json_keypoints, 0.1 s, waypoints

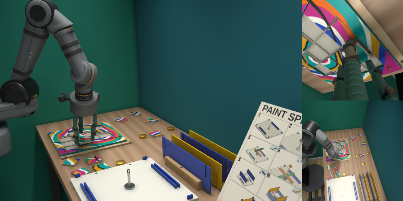R 423 19 47, 1 39 -92, -1 -92 -39, 56. Base. Camera 138 -1195 522, 42 87 -27, 89 -45 -5
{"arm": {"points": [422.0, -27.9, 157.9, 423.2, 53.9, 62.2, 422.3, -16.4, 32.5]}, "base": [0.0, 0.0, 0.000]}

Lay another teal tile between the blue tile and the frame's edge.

{"arm": {"points": [423.1, -29.0, 157.8, 424.0, 51.7, 61.6, 422.8, -16.2, 32.9]}, "base": [0.0, 0.4, 0.000]}
